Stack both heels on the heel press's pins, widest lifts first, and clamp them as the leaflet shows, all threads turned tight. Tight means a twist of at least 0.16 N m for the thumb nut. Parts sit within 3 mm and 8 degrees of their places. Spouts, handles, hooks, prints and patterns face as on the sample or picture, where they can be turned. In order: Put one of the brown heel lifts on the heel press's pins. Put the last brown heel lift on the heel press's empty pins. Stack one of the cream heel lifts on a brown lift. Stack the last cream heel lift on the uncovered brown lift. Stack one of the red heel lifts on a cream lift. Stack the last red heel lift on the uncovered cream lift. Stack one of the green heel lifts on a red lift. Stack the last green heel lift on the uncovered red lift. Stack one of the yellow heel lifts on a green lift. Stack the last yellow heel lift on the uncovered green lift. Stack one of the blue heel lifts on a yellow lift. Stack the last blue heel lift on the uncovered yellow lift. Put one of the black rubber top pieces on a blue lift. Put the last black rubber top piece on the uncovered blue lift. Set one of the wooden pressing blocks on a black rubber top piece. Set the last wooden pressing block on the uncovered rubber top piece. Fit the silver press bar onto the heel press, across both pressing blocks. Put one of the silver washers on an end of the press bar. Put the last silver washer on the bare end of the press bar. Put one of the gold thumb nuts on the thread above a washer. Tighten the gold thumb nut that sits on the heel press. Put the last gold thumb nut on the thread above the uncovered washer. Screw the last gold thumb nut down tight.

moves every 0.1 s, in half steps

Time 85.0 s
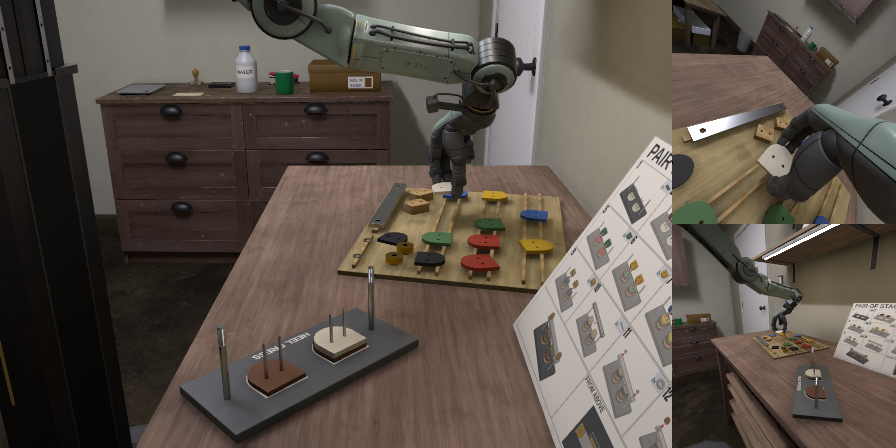C521 R555594542500600500481500598051t519520649i531590650m508588649r487551567e484511513

R500506500e498508499
R500518500e500522500
R500534500e500536500
R500544500e500542500
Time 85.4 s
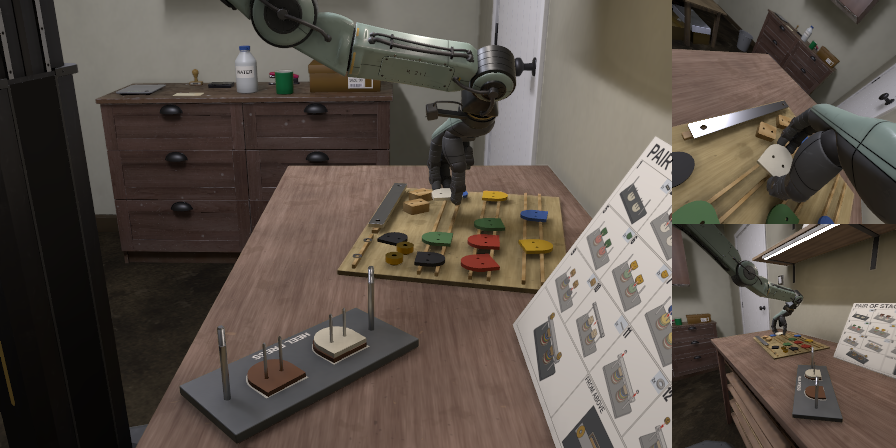C521 R555598542500600500481500598051t519520649i531590650m508588649r487551567e484515513

R500544500e500542500
R500536500e500542500
R500524500e497532500
Rm500497500r500501500
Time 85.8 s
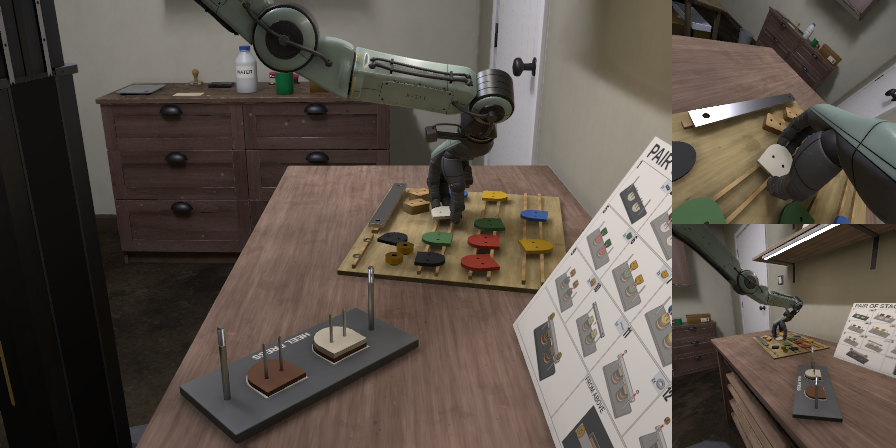C521 R555606542500600500481500598051t519520649i531590650m508588649r487551567e484524513

hold
hold
hold
hold
Rt501507499i500495499m500498499
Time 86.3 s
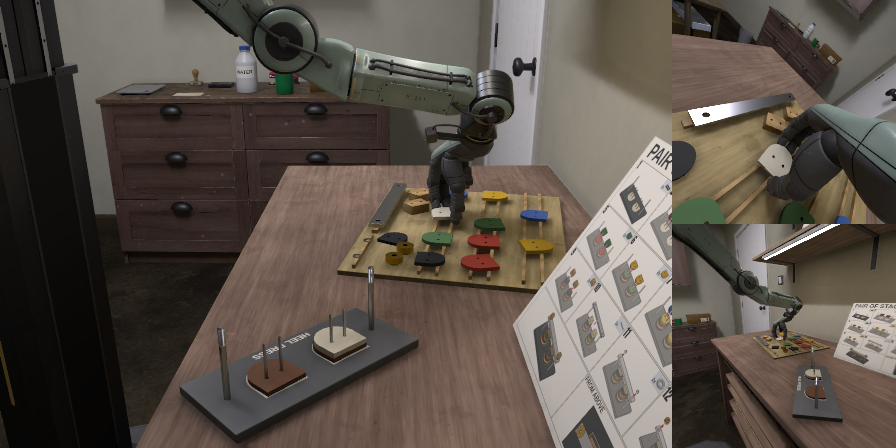C521 R555606542500600500481500598051t519520649i531590650m509589650r487552567e484524513

Rt500501500i500499500m500499500
Rt500499500i500501500m500501500
hold
Rt500499500i500501500m500502500
Ri500501500
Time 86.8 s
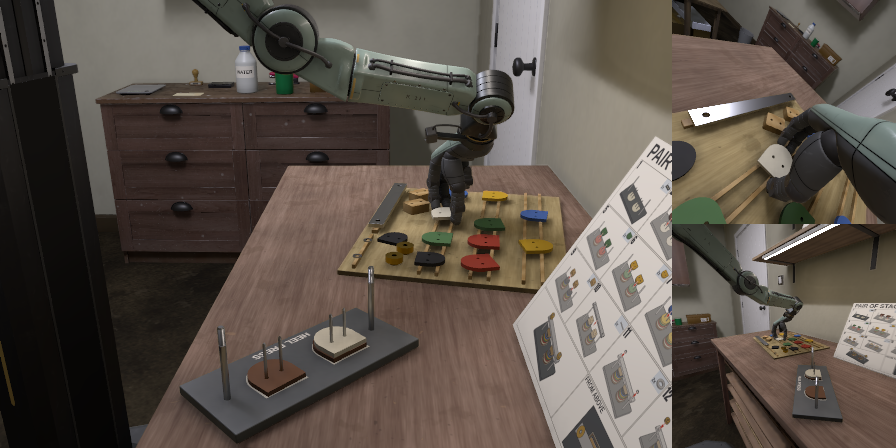C521 R555606542500600500481500598055t519517649i531592650m509590650r487552567e484524513

Rt500496500i500505500m500504500
Rt500493500i500508500m500509500r500498505
Rt500495500m500509500r500497508
Rr500497508
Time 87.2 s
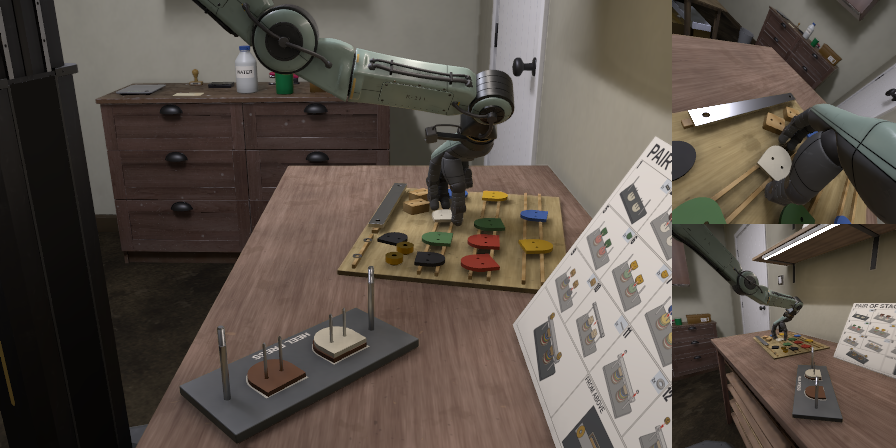C521 R555606542500600500481500598068t519512649i531600650m508598650r487549573e484524513

Rt501500500r500499506
Rr500500504
R500496500r500500503
R500484500r500500502
